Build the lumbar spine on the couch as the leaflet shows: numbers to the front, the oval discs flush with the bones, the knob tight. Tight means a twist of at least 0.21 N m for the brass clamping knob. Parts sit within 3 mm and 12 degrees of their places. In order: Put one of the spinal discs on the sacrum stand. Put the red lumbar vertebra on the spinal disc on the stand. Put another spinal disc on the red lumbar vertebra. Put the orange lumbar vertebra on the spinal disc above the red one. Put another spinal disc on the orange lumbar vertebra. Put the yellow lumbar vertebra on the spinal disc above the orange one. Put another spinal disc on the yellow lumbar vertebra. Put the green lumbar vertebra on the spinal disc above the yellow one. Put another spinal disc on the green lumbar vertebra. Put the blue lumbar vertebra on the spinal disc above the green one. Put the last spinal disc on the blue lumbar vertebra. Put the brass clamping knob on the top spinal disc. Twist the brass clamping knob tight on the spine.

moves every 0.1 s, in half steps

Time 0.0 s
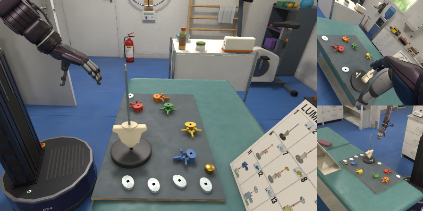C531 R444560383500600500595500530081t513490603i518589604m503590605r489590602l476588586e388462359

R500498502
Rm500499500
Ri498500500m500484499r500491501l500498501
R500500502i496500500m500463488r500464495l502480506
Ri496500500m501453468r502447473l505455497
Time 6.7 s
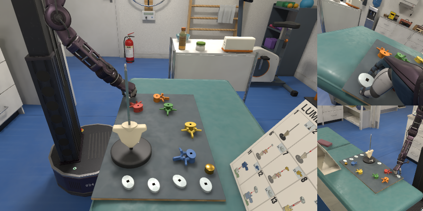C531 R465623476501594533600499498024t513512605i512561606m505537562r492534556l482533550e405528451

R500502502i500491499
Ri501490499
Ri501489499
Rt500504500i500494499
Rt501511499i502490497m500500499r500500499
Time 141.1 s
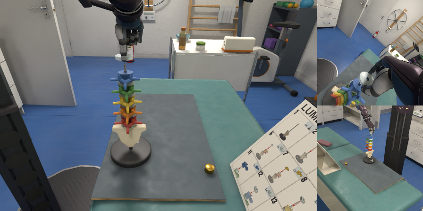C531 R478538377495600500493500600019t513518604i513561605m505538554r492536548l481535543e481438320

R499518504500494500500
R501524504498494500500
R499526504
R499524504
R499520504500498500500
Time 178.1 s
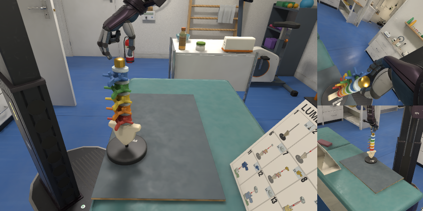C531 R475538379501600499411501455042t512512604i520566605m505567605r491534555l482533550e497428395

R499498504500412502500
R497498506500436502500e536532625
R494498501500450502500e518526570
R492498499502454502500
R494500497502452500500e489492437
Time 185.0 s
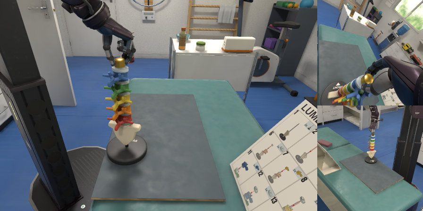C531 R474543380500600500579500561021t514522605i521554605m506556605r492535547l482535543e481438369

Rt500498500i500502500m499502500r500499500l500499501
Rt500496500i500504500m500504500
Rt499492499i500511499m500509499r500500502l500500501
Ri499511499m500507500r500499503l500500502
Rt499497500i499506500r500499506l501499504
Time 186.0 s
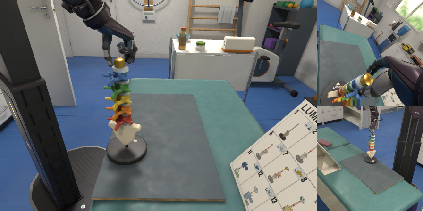C531 R474543379500600500577500564038t513514605i520565605m506565605r492533554l482534548e481438369

R499500504500432500500
R499500504500412500500
R500498502500400500500
R500498502500396500500
R500498502500394500500
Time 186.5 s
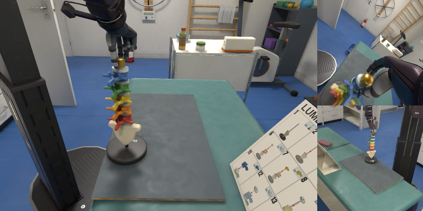C531 R474543380500600500511500599038t513514605i520565605m506565605r492534556l482533550e482435370

R500500502500396502500
R500500502500396502500
R499500504500398502500
R497498504500396500500
R497498504500396500500
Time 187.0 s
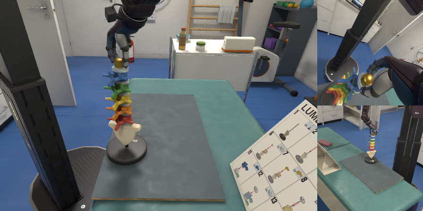C531 R474543379500600500434500575038t513514605i520565605m506565605r492534556l482533550e486434375

R499498504500394502500
R500500502500396502500
R498500502500396500500
R498498502500396500500
R498498502500394500500
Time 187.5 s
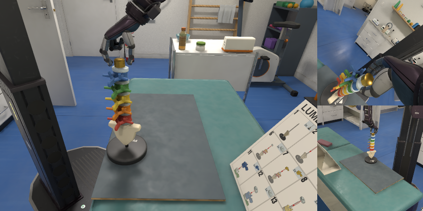C531 R474543379500600500402500482038t513514605i520565605m506565605r492534556l482533550e493434384

R500498502498396500500
R499498504498396500500e523512539
R498498502500396502500
R500500502500404500500
R500500502502416498500
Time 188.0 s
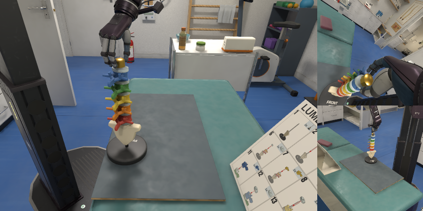C531 R474543379499600499454499411038t513514605i520565605m506565605r492534556l482533550e498436391

R502500502502442498500
R500500502500472500500
hold
hold
Rt500506500i500495500m500495500
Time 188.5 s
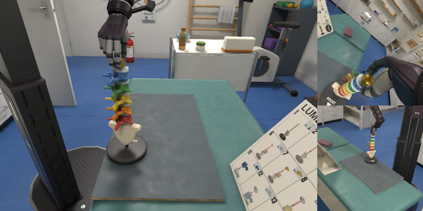C531 R474543380499600500479500402038t513514605i520565605m506565605r492534556l482533550e497438390

hold
Rt500506500i500495500m500495500
Rt500505500i500495500m500495500
Rt500505500i500495500m500495500
Rt500505500i500495500m500499500
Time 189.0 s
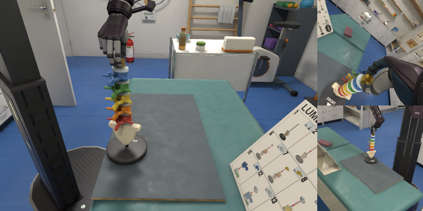C531 R474543380499600500479500402024t513521605i520557606m506558606r492534556l482533550e497438390

Rt500504499i499498500m500498499
Rt501511497i499496499m499494498r500500498l500500499
Rt501517494i499492497m499491496l500500498
Rt501518494i499491497m499490496r500500497
Rt502519494i499490497m500489496l501500498
Ri498491498r500500498l501500498
Rr500500498
Ri498492498r500500498l500500498
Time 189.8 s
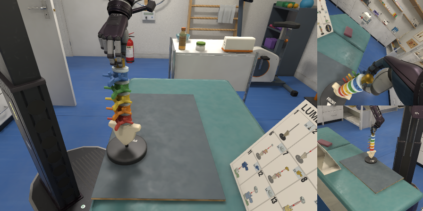C531 R475543380499600500479500402021t513523604i520555605m505557605r492534551l483533546e497439390

R498498502500514500500
R498498502500540500500r499500498l500500498
R496498501498568500500
R496498501498590500500r500500498l500501499
R498498502500600500500
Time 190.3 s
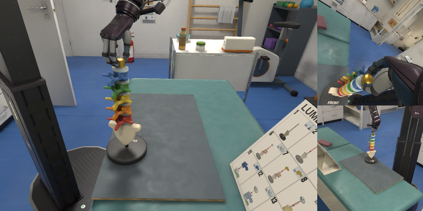C531 R474543379499600499433499426021t514522605i520555605m505557605r492534549l482534544e497435391

R498498502500604498500
R497500504500604498500
R497500504500604500500t501518494r500501499l500501499
R497498504500604500500
R497498506500604500500
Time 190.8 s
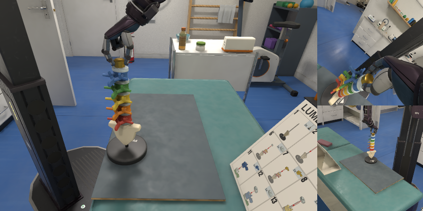C531 R474543379500600500400500510021t513523604i520555605m505557605r492535548l482535543e491434382

R499500506500604500500
R499500506500604500500r499501499
R499498506500604500500
R501498506500604500500
R501498506500604500500
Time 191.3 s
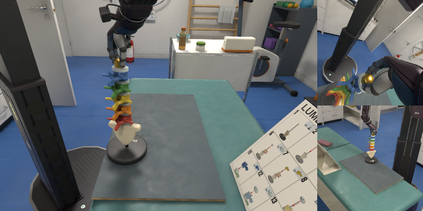C531 R474543379499600500440500580021t513522604i520555605m505557605r491535547l482535543e485435374

R501498504500604498500
R501498504498606498500
R503498505498604500500
R503498505500604500500
R503498505500604500500
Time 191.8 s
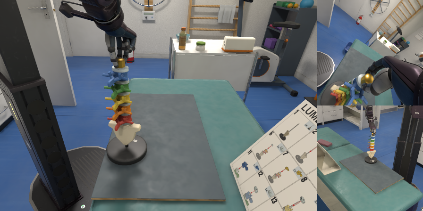C531 R474543380499600501538500593021t513522604i520555605m505557605r491535547l482535543e481436370

R504498503498598500500
R502498502498584500500
R502498500498556500500
R502498500498526500500t499519494m500491497r500501500
hold
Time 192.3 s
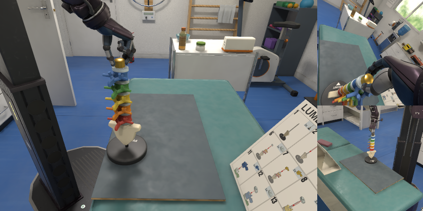C531 R474543380500600500579500561021t513522604i520555605m506557605r491536547l482535543e480438368

hold
R502498500500500500500t499514496i499494498m499493498
Rt500505499i500498499m500498499
Rt500499500i500501500m500501500
Rt500497500i500503500m500503500
Rt500495500i499505500m500505500
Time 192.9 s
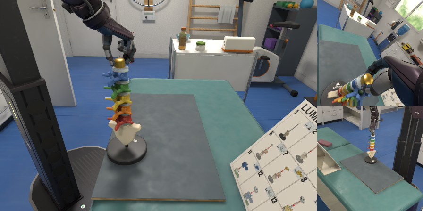C531 R474543379500600500579500561027t514519605i520558605m506559605r491536547l482535543e480438368

R500500502t499493500i499509500m500507500r500498503l500500502
Rm500505500r500499503l500499503
Rt499497500i500503500r500500504l501498505
Rr500500502l500499504
Rr500500502
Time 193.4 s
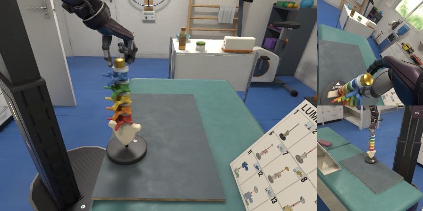C531 R474543379500600500579500561039t513513605i520565605m506565605r491535552l482533548e480438368

Rr500500502
Rl500500501
R499500504500496500500t500501500r500500502
R499500504500474500500
R499498504500446500500l501500501
R500498502500420500500r500499501
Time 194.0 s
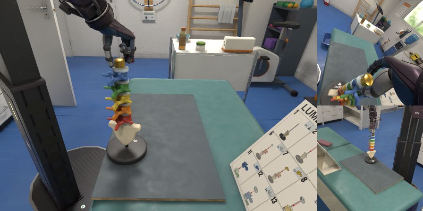C531 R474543380500600500561500579038t513514605i520565605m506565605r492535554l482533550e480437369

R500500502500404500500
R500500502500398500500
R500498502500396500500
R500498502500396500500
R500500502500396502500
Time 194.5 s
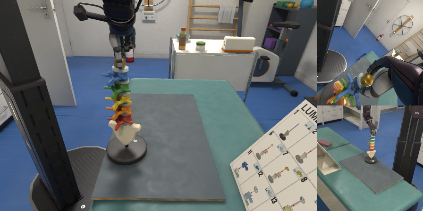C531 R474543379500600500483500599038t513514605i520565605m506565605r492534555l482533550e483435371

R499500504500396502500
R499498504500396502500
R499498504500396500500
R498500502500396500500
R498498502500396502500
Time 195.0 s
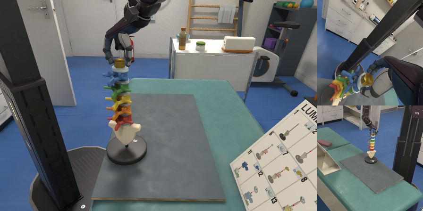C531 R474543379500600500407500537038t513514605i520565605m506565605r492534555l482533550e488434377

R500498502500396502500
R497498504500396500500
R497500504500396500500
R498498502498396500500
R500498502498396500500
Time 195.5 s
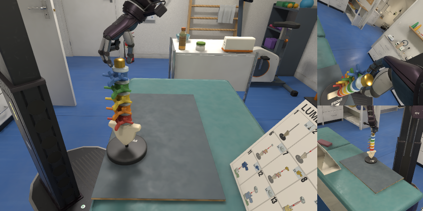C531 R474543379500600500415500447038t513514605i520565605m506565605r492534555l482533550e495434387

R500498502500396500500
R498500502500400502500
R500500502500412500500
R502500502502428498500
R500500502500458498500
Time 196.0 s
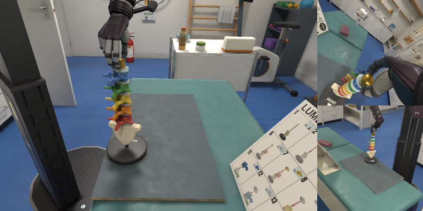C531 R475543380499600500476500403038t513514605i520565605m506565605r492534555l482533550e498438391

R500500502500484498500
hold
Rt500505500i500495500m500495500
hold
Rt500505500i500495500m500494500e497502495
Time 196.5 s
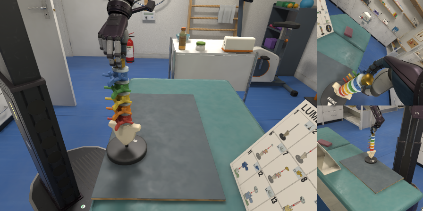C531 R475543380500600500479500402030t513518605i520560605m506561605r492534555l482533550e497439390

Rt500505500i500495500m500494500
Rt500505500i500495500m500494500
Rt500505500i500495500m500500499
Rt500503499i500498500m500497499
Rt501510497i499496499m499494498r500500499l500500499
Rt501516495i499493497m499490497r500500497l500500498
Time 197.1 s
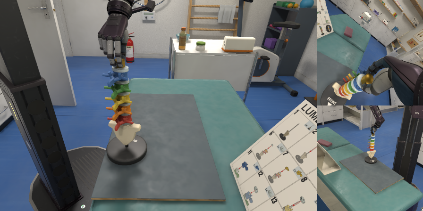C531 R475543380500600500479500402023t513521605i520557606m506558606r492534555l482533550e497439389

Rt501513497i499494498m499492497
Rt501512497l501500498
Rr500500498l501500498e495502493
Rt501513497r500500498
hold
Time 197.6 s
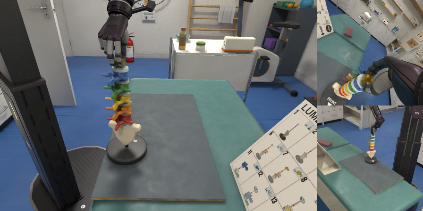C531 R475543380500600500479500402022t513522604i520556605m505557605r492534551l483533547e497439388

R497498504500504502500t501514496i499494498m500492497r500500498l500500498
R497498504500526502500r500500498
R498500502498554500500r500500498l500500498
R496498501498580500500t500514496m500491497r500501498
R496498501500596500500t500515495i499493498l500501499
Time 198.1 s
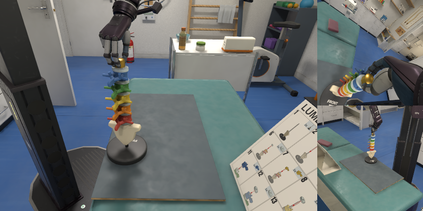C531 R475543379500600500455499411022t513522604i520556605m505557605r492534549l482533544e496436389

R498498502500604500500t500517495i499492498m500490497l500501499
R497498504500604500500r500501499
R497498504500606500500l500501499
R497498506500606500500
R497500506498606500500
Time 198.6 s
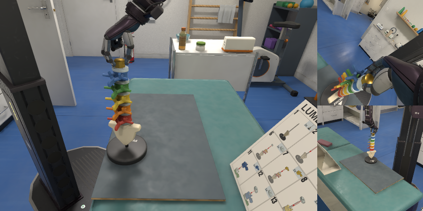C531 R474543379499600500400499491021t512522604i520555605m505558606r492535547l482535543e492434382

R499498506498604500500
R499498506500604500500
R499498506500604500500
R501498506500606498500
R501498506500604498500
